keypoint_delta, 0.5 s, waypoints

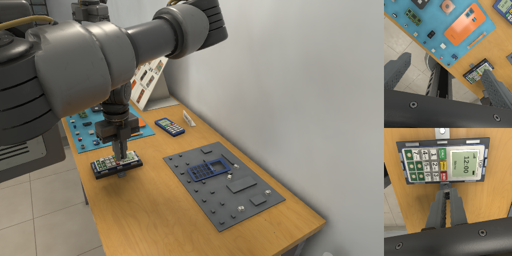R -186 469 618, 0 100 -1, 75 0 66, 8. L -312 212 879, 0 100 0, 89 0 -45, 110. Base. Camera 1384, 3 51 86, 100 -5 0

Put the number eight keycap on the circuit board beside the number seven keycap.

R443517509499500508497500495 L500500500 B500500500
